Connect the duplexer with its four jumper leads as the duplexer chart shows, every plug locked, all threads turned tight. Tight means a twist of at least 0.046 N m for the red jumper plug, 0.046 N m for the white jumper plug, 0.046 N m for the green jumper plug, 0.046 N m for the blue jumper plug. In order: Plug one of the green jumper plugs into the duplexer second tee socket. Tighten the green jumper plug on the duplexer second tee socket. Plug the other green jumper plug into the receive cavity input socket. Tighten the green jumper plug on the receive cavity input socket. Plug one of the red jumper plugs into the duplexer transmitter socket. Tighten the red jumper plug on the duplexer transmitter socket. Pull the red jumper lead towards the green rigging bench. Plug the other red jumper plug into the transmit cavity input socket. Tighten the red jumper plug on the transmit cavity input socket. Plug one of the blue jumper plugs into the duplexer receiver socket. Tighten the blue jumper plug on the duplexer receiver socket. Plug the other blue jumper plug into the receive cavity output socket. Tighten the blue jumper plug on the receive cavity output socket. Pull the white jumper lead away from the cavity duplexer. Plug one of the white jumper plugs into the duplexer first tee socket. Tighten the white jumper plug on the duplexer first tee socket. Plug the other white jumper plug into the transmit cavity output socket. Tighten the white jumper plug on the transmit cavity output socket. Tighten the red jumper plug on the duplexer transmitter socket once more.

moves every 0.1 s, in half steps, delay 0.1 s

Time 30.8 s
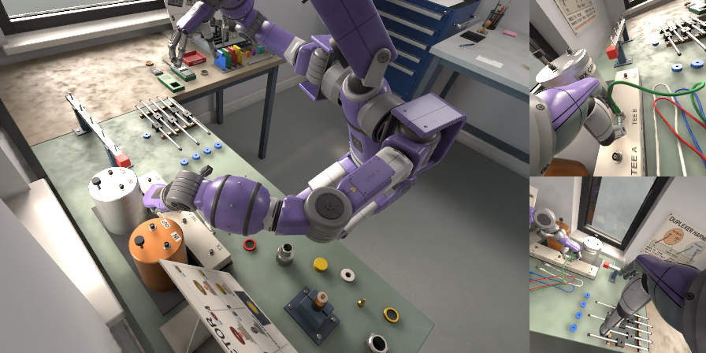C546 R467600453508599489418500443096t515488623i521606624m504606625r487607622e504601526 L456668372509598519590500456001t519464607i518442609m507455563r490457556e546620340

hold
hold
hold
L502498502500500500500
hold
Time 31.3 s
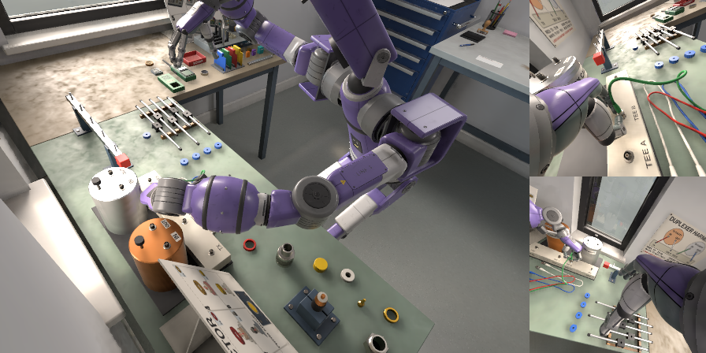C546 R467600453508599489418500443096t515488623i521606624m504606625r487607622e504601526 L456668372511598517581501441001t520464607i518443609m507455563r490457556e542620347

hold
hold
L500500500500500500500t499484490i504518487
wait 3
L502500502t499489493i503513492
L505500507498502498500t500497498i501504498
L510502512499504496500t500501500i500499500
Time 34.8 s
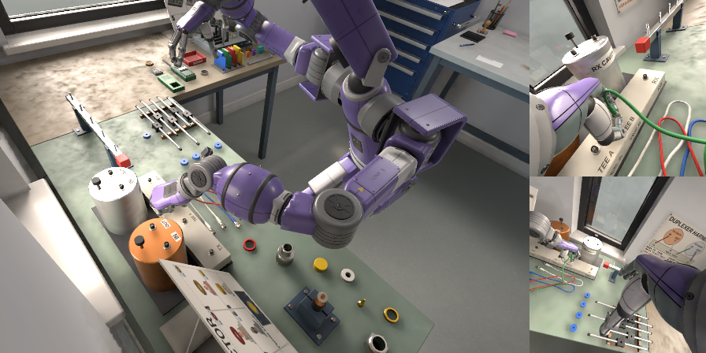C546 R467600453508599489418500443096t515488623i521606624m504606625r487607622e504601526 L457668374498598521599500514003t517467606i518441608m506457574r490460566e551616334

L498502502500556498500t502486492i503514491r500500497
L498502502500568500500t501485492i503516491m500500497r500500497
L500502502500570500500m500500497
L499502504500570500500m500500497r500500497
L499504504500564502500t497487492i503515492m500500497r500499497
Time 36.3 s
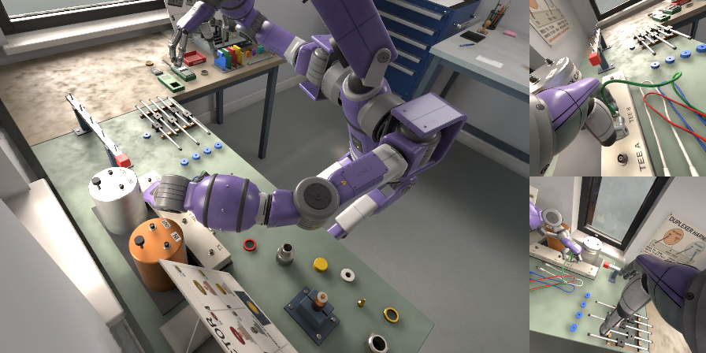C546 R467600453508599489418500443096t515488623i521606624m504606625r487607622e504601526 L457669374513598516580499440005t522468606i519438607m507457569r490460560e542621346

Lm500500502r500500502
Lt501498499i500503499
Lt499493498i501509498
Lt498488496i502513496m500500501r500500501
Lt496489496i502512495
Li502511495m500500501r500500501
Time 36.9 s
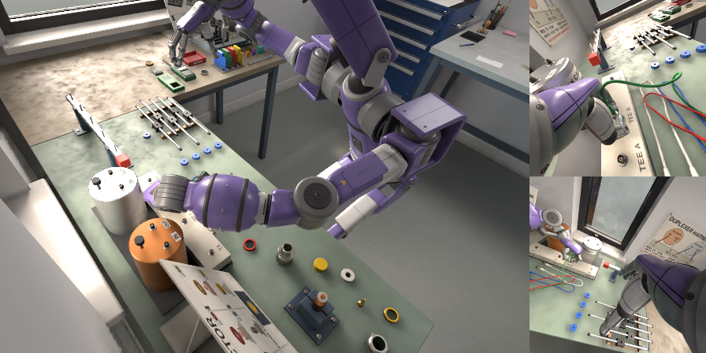C546 R467600453508599489418500443096t515488623i521606624m504606625r487607622e504601526 L457669374513598516580499440000t524464605i518442607m507457571r490460563e542620346

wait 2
Lm500500501
Lt497490495
hold
Lr500500501
hold
Lt497501500i502500500
Lt498503500i503498500
Lt498504499i503496499
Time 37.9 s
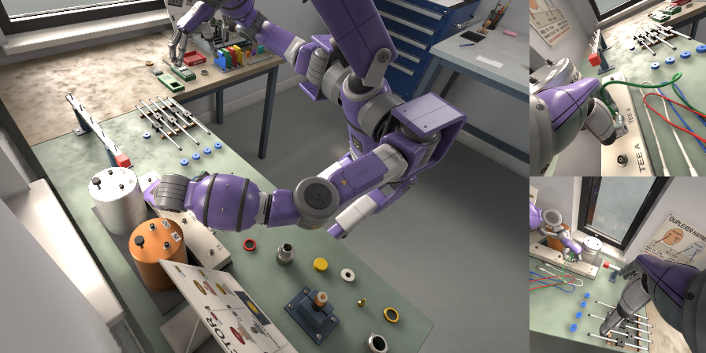C546 R467600453508599489418500443096t515488623i521606624m504606625r487607622e504601526 L457668374513598516580499440000t523464606i519442608m507457572r490460564e542620346

Li501496499
Lt501501500i499498500
Lt503501500i497499500
hold
Lt502499500i498502500
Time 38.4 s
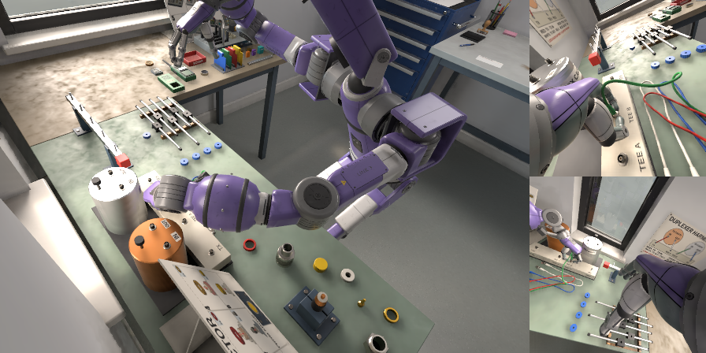C546 R467600453508599489418500443096t515488623i521606624m504606625r487607622e504601526 L457669374513598516580499440005t522468606i520438607m507457572r490460564e542621346

Lt500495499i500506499
Lt499489497i502512497
Lt498487495i502513495
Lt497490496
hold
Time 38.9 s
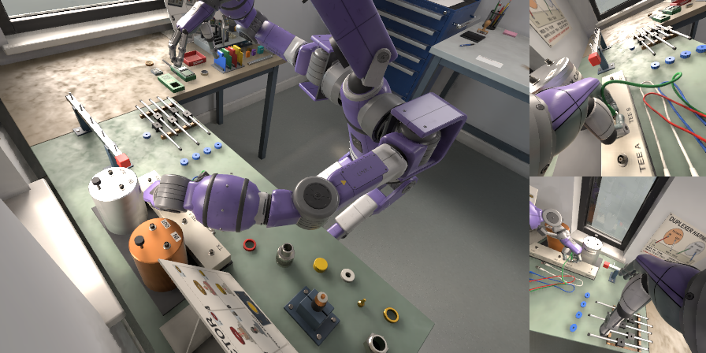C546 R467600453508599489418500443096t515488623i521606624m504606625r487607622e504601526 L457669374513598516580499440000t523464606i518442608m507457572r490460564e542620346

hold
Lt497491495
hold
Li503511494
Lt497490495
hold
Lt497490495i499508495
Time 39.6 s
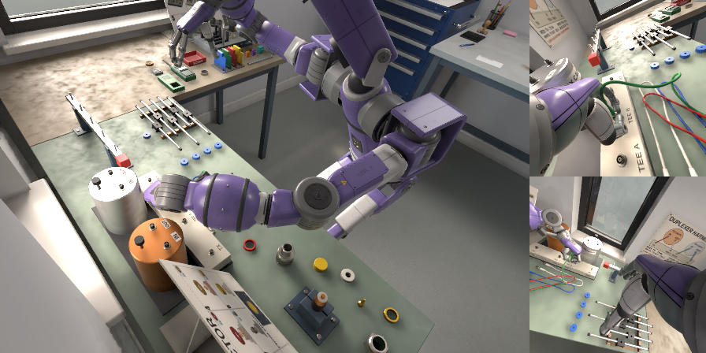C546 R467600453508599489418500443096t515488623i521606624m504606625r487607622e504601526 L458669374513598516580499440000t522463606i523445607m507457572r490460564e542621346

Lt500493496i498505496
Lt499500499i498498499
Lt499505500i499493500
hold
Lt499503500i499495500
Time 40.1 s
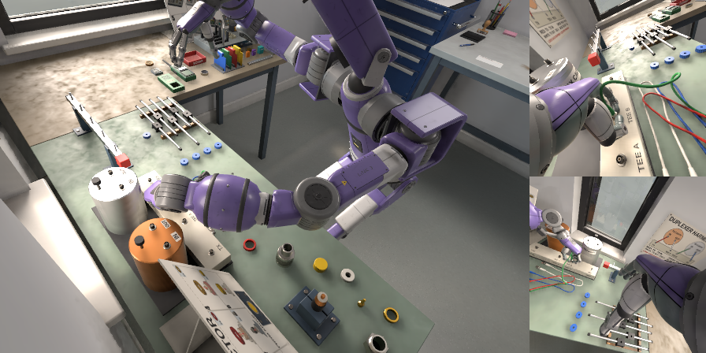C546 R467600453508599489418500443096t515488623i521606624m504606625r487607622e504601526 L457669374513598516580499440003t521467606i521440607m507457572r490460564e542621346

Lt501501500
Li498499500
Lt499500500i500501500
Li499500500m500500501r500500501
Lt496501501i498499501m500500502
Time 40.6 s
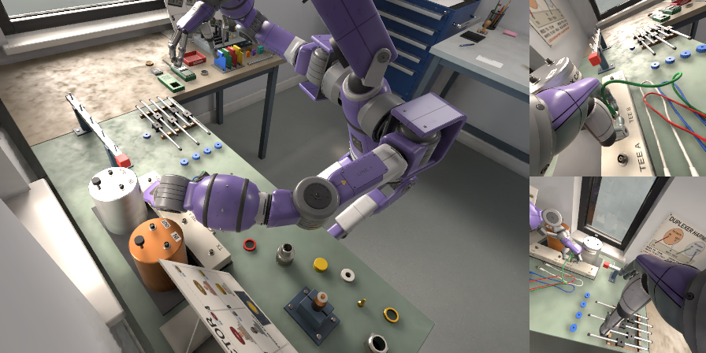C546 R467600453508599489418500443096t515488623i521606624m504606625r487607622e504601526 L457669374513598516580499440005t521468606i520438607m507457573r490460565e542620346

Lr500500502
Lt498496501i499504501r500500501
Lt499495500
Li501505500
Lt500501499i501506499
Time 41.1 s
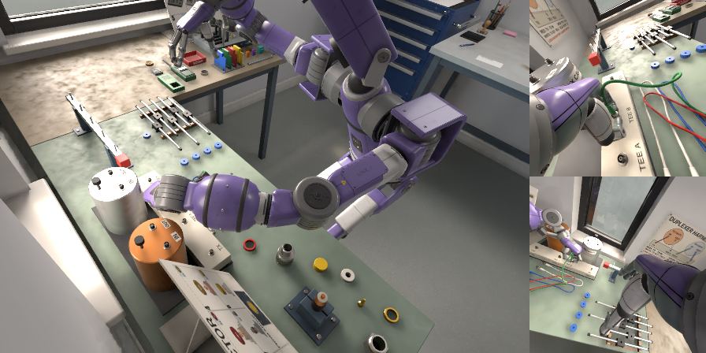C546 R467600453508599489418500443096t515488623i521606624m504606625r487607622e504601526 L457669374513598516580499440002t517466607i518441609m507457574r490460566e542620346

Lt501497497i501505497m500499499r500500499
Lt501490494i502511493m500500497r500500497
Lt502483490i503515489
Lm500500497r500500497
Lt501483491i503516490m500500497r500500497
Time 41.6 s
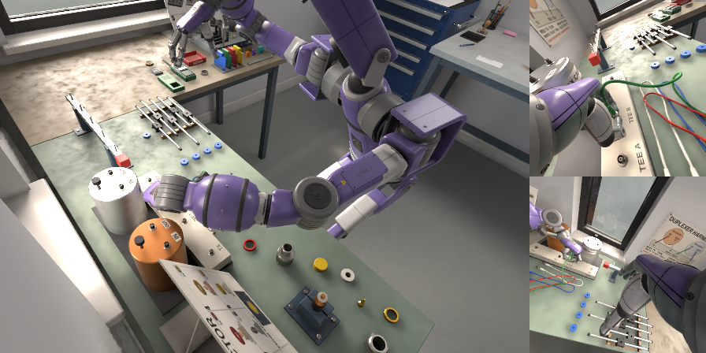C546 R467600453508599489418500443096t515488623i521606624m504606625r487607622e504601526 L457669374513598516580499440001t518466606i519442608m507457572r490460563e542621346

Lt501483491m500500497
Lm500500497r500500497
hold
Lm500500497r500499497
hold
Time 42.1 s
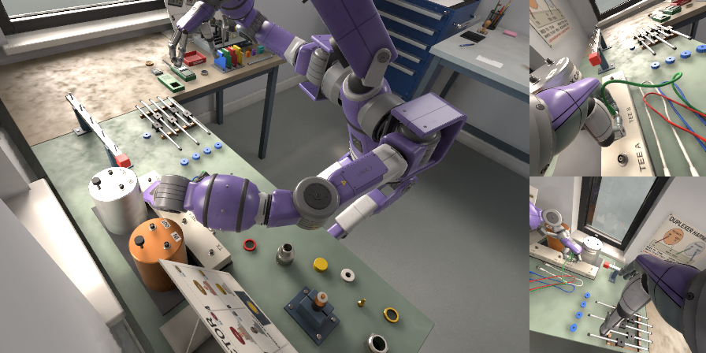C546 R467600453508599489418500443096t515488623i521606624m504606625r487607622e504601526 L457669374513598516580499440001t518466606i519442608m507457567r490459559e542621346

Lm500500497r500499498
hold
Lm500499498r500499498
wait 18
L500500500500502500500
L500500500500504500500
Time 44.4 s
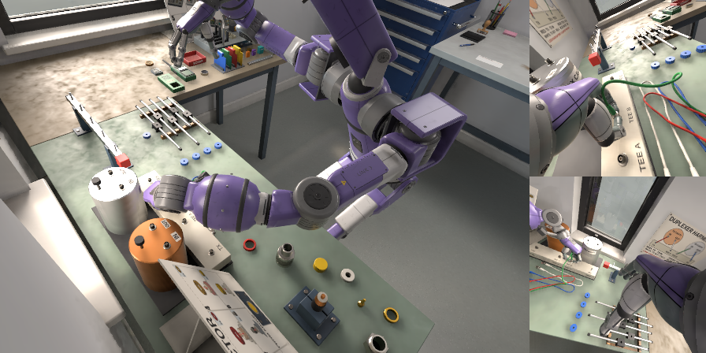C546 R467600453508599489418500443096t515488623i521606624m504606625r487607622e504601526 L457669374513598516580499440002t518466606i519442608m507456563r490458556e542621346

L500500500500506500500
L500500502502508500500
L500500502502508500500
L500500500500508502500
L500500502500508502500
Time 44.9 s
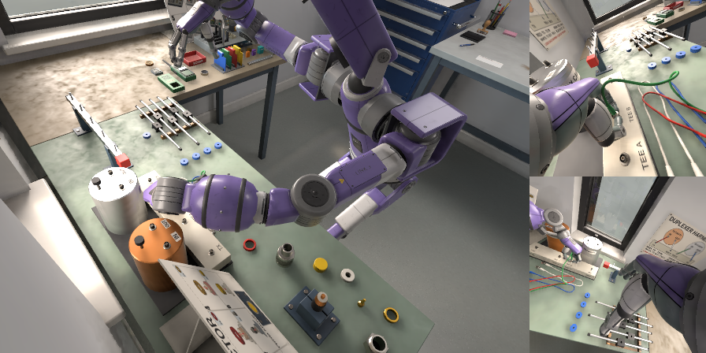C546 R467600453508599489418500443096t515488623i521606624m504606625r487607622e504601526 L457669374513598516577501436002t519466606i519442608m507456563r490458556e541621348

L500500502502508500500
L500500502502508500500
L500500502500508500500
hold
L500500500500498500500
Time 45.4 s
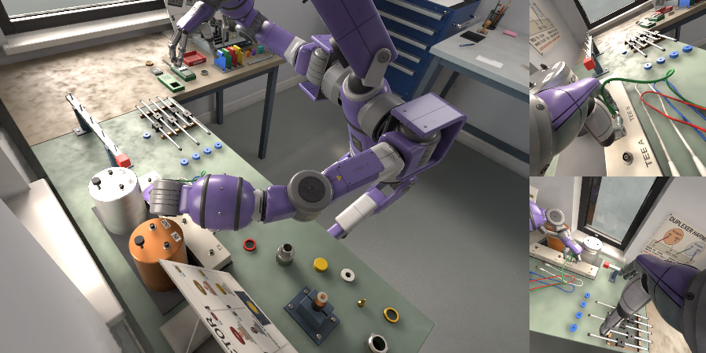C546 R467600453508599489418500443096t515488623i521606624m504606625r487607622e504601526 L457669374513598516572502430002t519466606i519442608m507456563r490458556e539620351

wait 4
Lt500488494i502512493r500499500
Lt500496498i501504498r500499500
Lt500501500i500499500r500501500
Lt500502500r500501500
Lt500502500i500498500
Lt500503500i500497500
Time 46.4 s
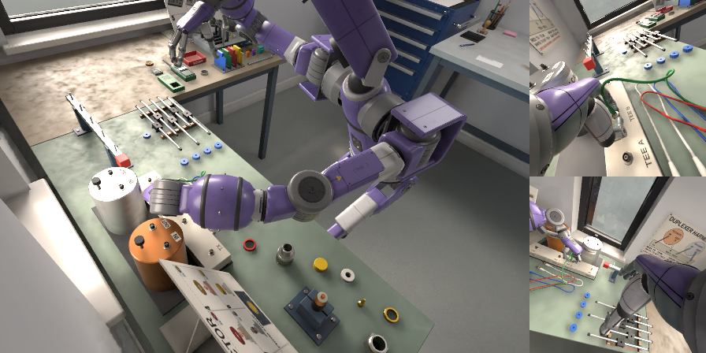C546 R467600453508599489418500443096t515488623i521606624m504606625r487607622e504601526 L457669374513598516572502431004t519468607i519441609m507456563r490458556e539620351

Lt499506500i499492499m500500502r500500502
Lt498508500i498490499m500501506r500501505
Lt498505501i498493500m500502507r500501506
Lt499502500m500501507r500501506
Lm500500505r500501505
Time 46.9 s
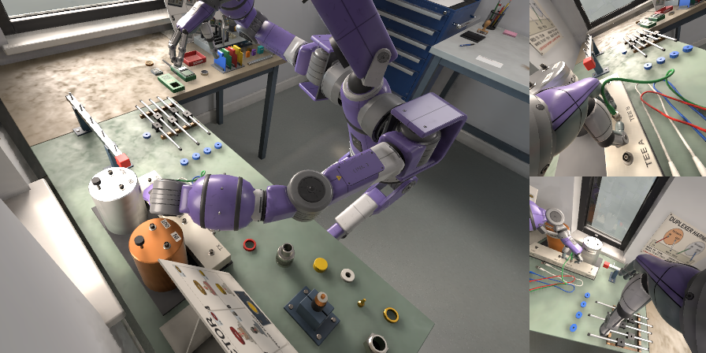C546 R467600453508599489418500443096t515488623i521606624m504606625r487607622e504601526 L457669374513598516572502431016t517475607i517431608m507457570r490459562e539620351

Li500500499r500501504
hold
Lm499499501
hold
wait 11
L500500500500498500500
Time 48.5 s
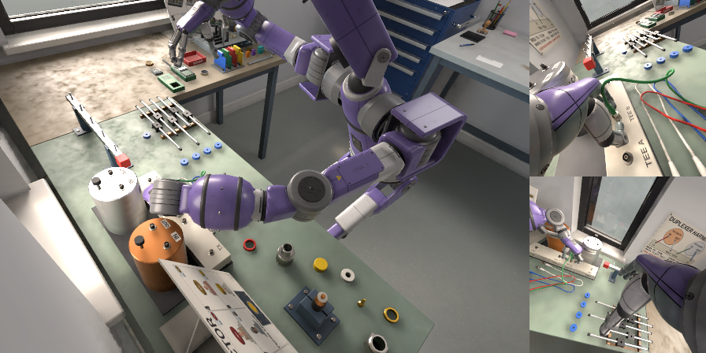C546 R467600453508599489418500443096t515488623i521606624m504606625r487607622e504601526 L457669374513598516572502431017t517475607i517431607m506456574r490460566e539620351

L500500500500496500500
L500500500500494500500
L502500500498494498500
L502500498498494498500
L500500500500494500500
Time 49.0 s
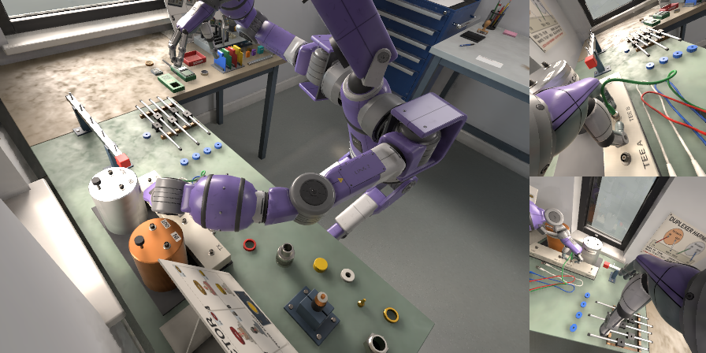C546 R467600453508599489418500443096t515488623i521606624m504606625r487607622e504601526 L457669374513598516575500434017t517475607i517431607m506456574r490460566e540621349

L500502500500494500500
hold
L500500500498496498500
L500500500498494498500
L500498500500494500500
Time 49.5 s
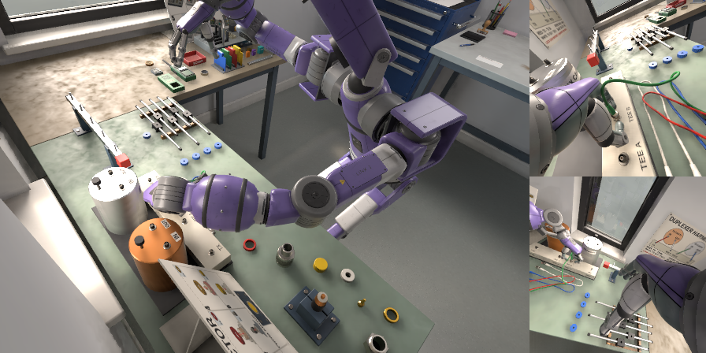C546 R467600453508599489418500443096t515488623i521606624m504606625r487607622e504601526 L457669374514598516578499438017t517475607i517431607m506456574r490460566e541621347

L500500500500494500500
L500500500
hold
hold
L500488498t500499499
L501476496t500496499i501504499m500500499r500500499
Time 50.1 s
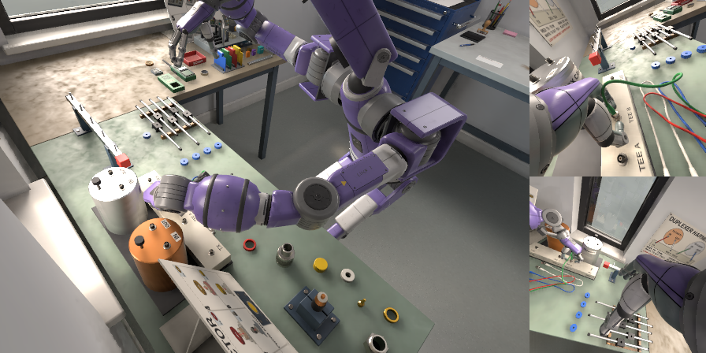C546 R467600453508599489418500443096t515488623i521606624m504606625r487607622e504601526 L457668374513598516580499441017t517475607i517431607m506456574r490460566e542620346

L501468492t500498500i500502500m501500500r500500501
L504462489t500497499i500503499r500499500
L509456485500496500500t500493498i501506498m500500498r500499498
L515456483498490502500t500501500i500501500m500500501r500499500
L522470482491472504500t500497499i500504499m500500499r500500499e543480443
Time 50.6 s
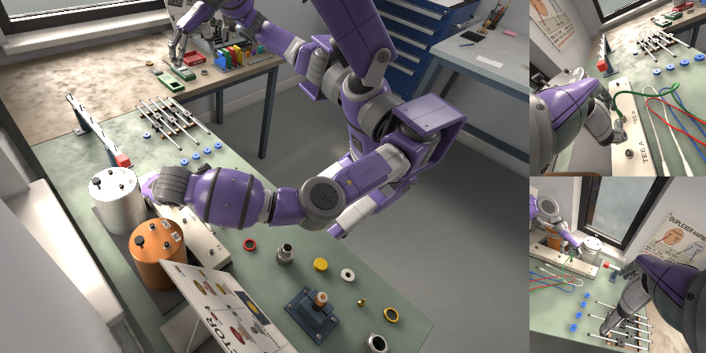C546 R467600453508599489418500443096t515488623i521606624m504606625r487607622e504601526 L459657370512598516583499444008t518469605i518435607m506456573r490459564e545616341

L528490483487456506500t500504501i500498501m500500502r500501502
L528504489484450507500t500502501
L525512495482448507500
L525516497483448505500
L525518497484446501500
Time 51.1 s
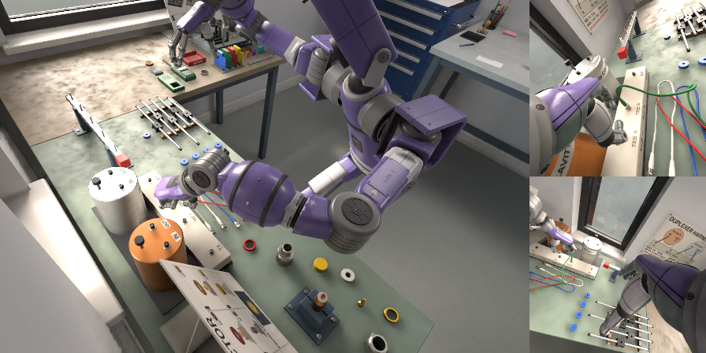C546 R467600453508599489418500443096t515488623i521606624m504606625r487607622e504601526 L465658367502600504598499481012t517472606i518433607m506456574r490460566e556612329

L527520497482446499500
L530518504482446499500
L535518509482446497500e476490520
L540516514481448494500
L545514519481448490500
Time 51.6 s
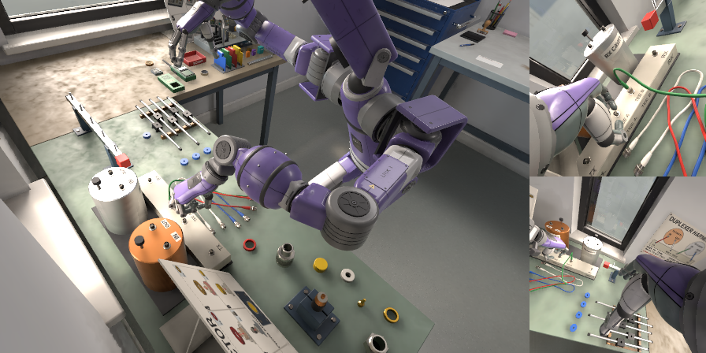C546 R467600453508599489418500443096t515488623i521606624m504606625r487607622e504601526 L474663367504599489595500532013t517472606i518433607m506456574r490460566e555609330

L549516521484446489500
L554516528484446487500e457500547
L561512534484446485500e456482553
L566510539487446483500e457466557
L571510544489446484500e458462561
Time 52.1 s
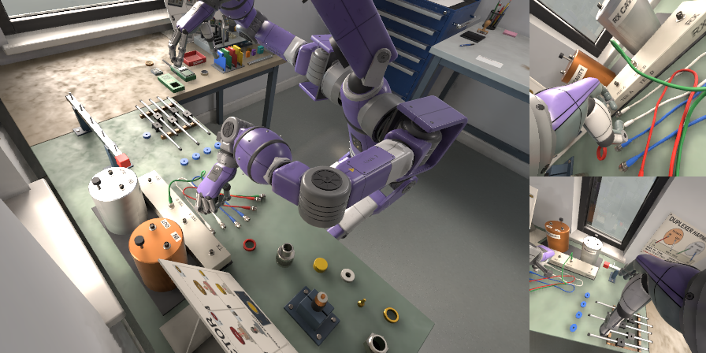C546 R467600453508599489418500443096t515488623i521606624m504606625r487607622e504601526 L490666373521596481567500574013t517472606i518433607m506456574r490460566e544608341

L576510549489446482500e462466562
L578508551491448480500e469468559
L578508551494448479500e473472558
L576506549496448479500e481474547
L570506548498452479500e485494536
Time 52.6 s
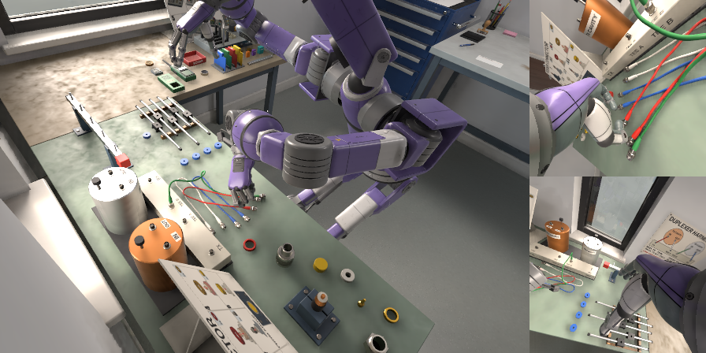C546 R467600453508599489418500443096t515488623i521606624m504606625r487607622e504601526 L514669387545589490519501598013t517472606i518433607m506456574r490460566e535598359

L563506544499456482500
L550504536501464486500
L534502525502476488500
L520502514503486492500
L509502508
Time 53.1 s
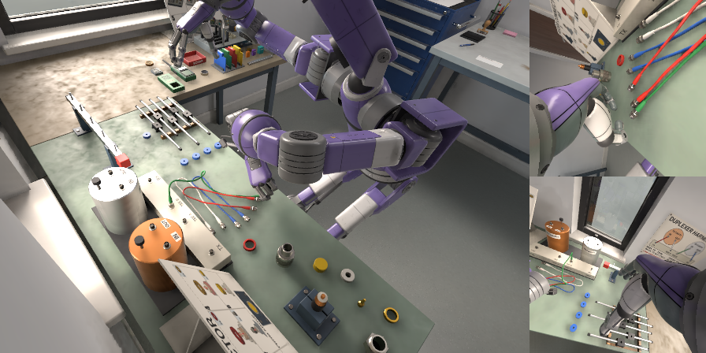C546 R467600453508599489418500443096t515488623i521606624m504606625r487607622e504601526 L526670395555583504492500600013t517472606i518433607m506456574r490460566e534601361

L503500505500498498500
hold
hold
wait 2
L500512500502502500500
L498524498
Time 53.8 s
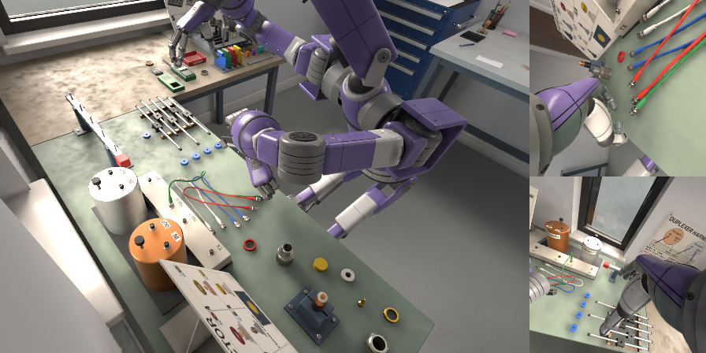C546 R467600453508599489418500443096t515488623i521606624m504606625r487607622e504601526 L527670396556583505491500600013t517472606i518433607m506456574r490460566e533601361

L494530497500504500500e497526504
L491532496500506500500e497536504
L486524497e500528502
L484516497
L488508500
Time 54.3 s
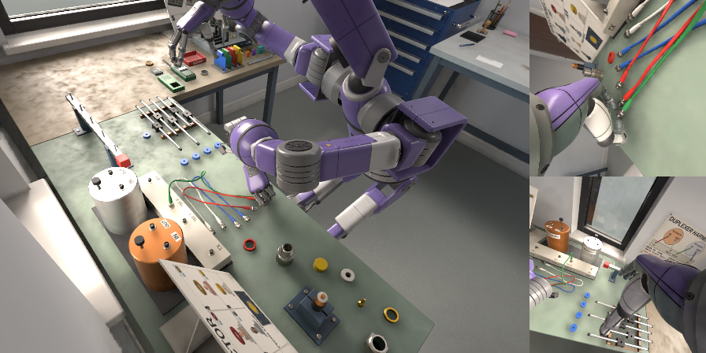C546 R467600453508599489418500443096t515488623i521606624m504606625r487607622e504601526 L525677395556583503494500600013t517472606i518433607m506456574r490460566e533608361

L494506501500500500500
hold
L500502500
hold
hold
Li499500501
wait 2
Lt500495500i500505500
hold
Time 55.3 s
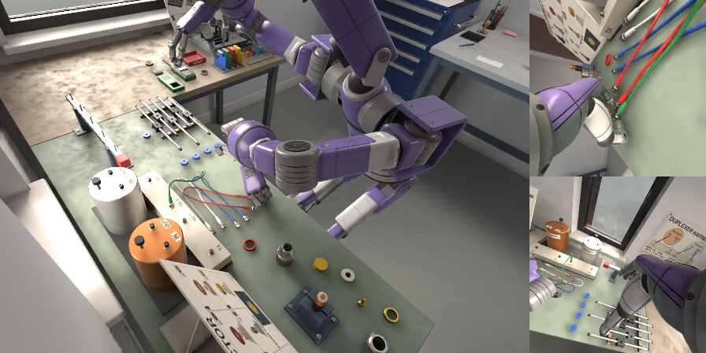C546 R467600453508599489418500443096t515488623i521606624m504606625r487607622e504600526 L523678395556583503494500600012t517472606i517434607m506456574r490460566e533609363

hold
Li500505500
hold
Lt500499500i500504500
Li500504500
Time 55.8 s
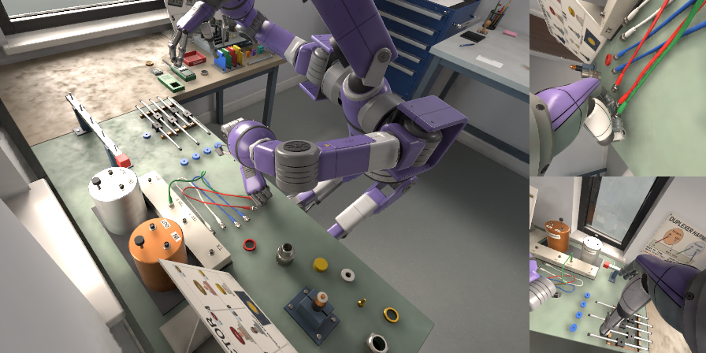C546 R467600453508599489418500443096t515488623i521606624m504606625r487607622e504600526 L523678395556583503494500600004t517468606i518440607m506456574r490460566e533609362

Lt501496498i501505498m500500499r500500499
Lt502490495i502510495m500500497r500500497
Lt502485491i503514491
Lt502486492i503513492m500500497r500500497
Lt502484492i503515491m500500497r500500497
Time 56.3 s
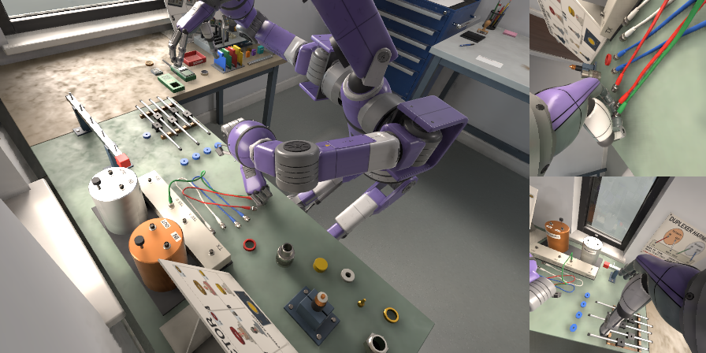C546 R467600453508599489418500443096t515488623i521606624m504606625r487607622e504600526 L523678395556583503494500600002t518466605i519441607m506456572r490460564e533609362

Lm500500497
L500498500500500502500m500500497r500500497
L498484498500500512500m500500497r500499497
L494466497500500524500t501486493i503514492m500500497e507448483
L483456493499502526500t501491495i502510495m500500497r500499497e507420493
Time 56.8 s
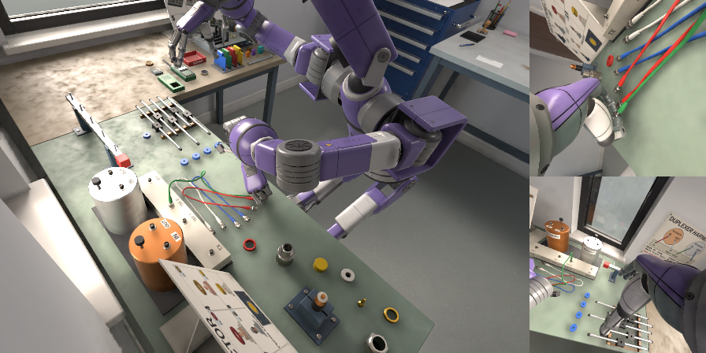C546 R467600453508599489418500443096t515488623i521606624m504606625r487607622e504601526 L522676395550586503494499600002t518465606i518441607m506456567r490459559e533608361

L472454489498502524500t500494497i501507497m500500497e507414505
L464454485498502522500m500500497r500499498e510418512
L459454482498502520500m500499498e513432506
L455452481498502520500r500499499e515452497
L453452479500504522500i502507496r500499499e516462491
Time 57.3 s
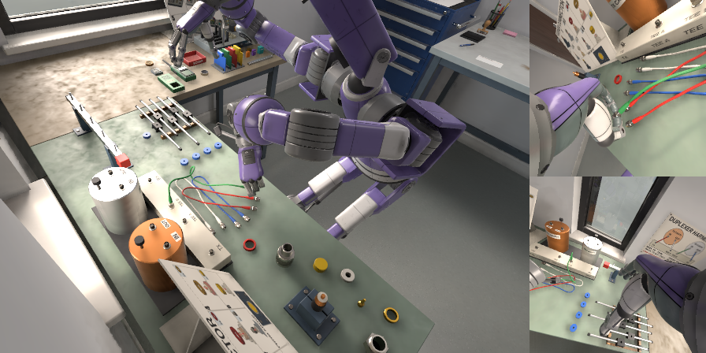C546 R467599453508599489418500443096t515488623i521606624m504606625r487607622e504601526 L512664391530595501496500600002t517466606i518442608m507456563r490458556e536587362

L451452479500504524500
L449450478500502524500
L445448478499504526500
L443448477499504526500
L438450474499504528500
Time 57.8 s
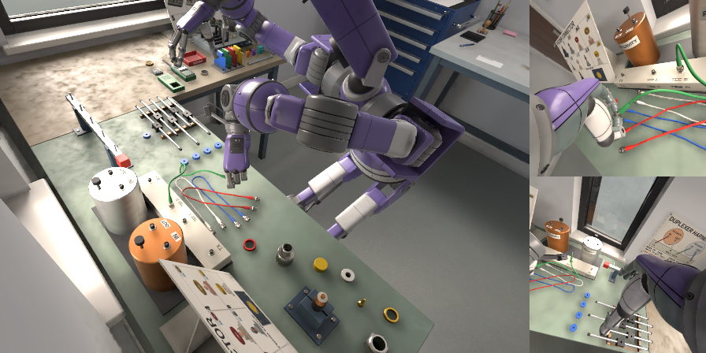C546 R467600453508599489418500443096t515488623i521606624m504606625r487607622e504601526 L495649385505600501500499600002t517466606i519442608m506455563r490457555e541576358

L434452471498504532500t501493497i500508495
L428454470500504535500
L426462470502504535500t501492496i501510494
L423468467501506537500t501490495i502511494e505518474
L423476467499506536500t502488494i503513492e498530475
